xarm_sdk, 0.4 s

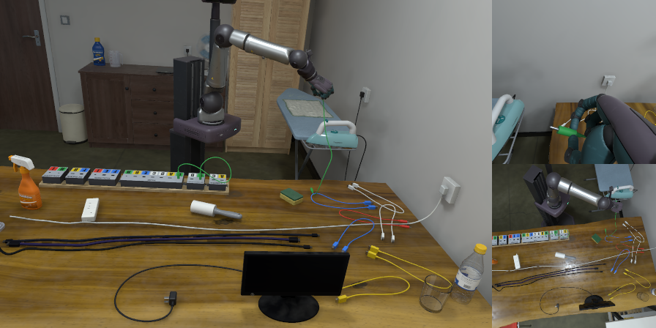R 579 155 1207, -15 47 -87, 96 30 0, 0, tips 17 35 107, 23 55 108, 6 45 63, -10 43 56, -22 42 51. Base. Camera 1215 -1425 1647, -49 76 -43, 82 57 7
arm.set_servo_cartesian([578.5, 155.0, 1207.0, -179.9, -29.2, 107.2])
arm.set_gripper_position(0)
arm.move_thumb(16.9, 35.0, 106.5)
arm.move_index(22.6, 55.0, 108.0)
arm.move_middle(6.4, 45.1, 63.0)
arm.move_ring(-10.1, 43.1, 55.9)
arm.move_little(-22.0, 41.7, 50.9)
base.move(0.0, 0.0, 0.0)

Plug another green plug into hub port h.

arm.set_servo_cartesian([543.6, 135.9, 1324.7, -179.5, -28.5, 99.7])
arm.set_gripper_position(4)
arm.move_thumb(21.1, 47.0, 99.5)
arm.move_index(20.7, 43.9, 101.0)
arm.move_middle(6.4, 45.2, 62.9)
arm.move_ring(-10.6, 42.7, 56.3)
arm.move_little(-21.4, 41.9, 51.6)
